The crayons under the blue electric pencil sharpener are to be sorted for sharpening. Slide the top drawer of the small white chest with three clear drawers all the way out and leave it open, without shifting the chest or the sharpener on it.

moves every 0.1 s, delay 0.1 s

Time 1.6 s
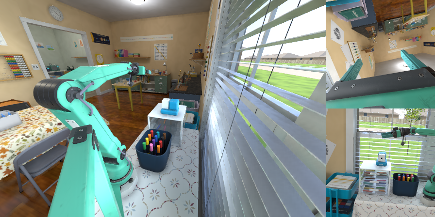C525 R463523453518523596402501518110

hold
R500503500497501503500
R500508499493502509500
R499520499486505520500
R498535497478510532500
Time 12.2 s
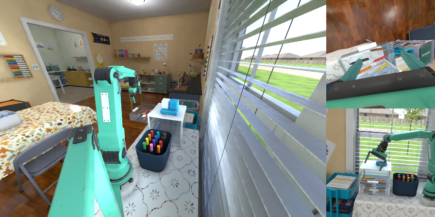C525 R445577471501591542527460587110

done
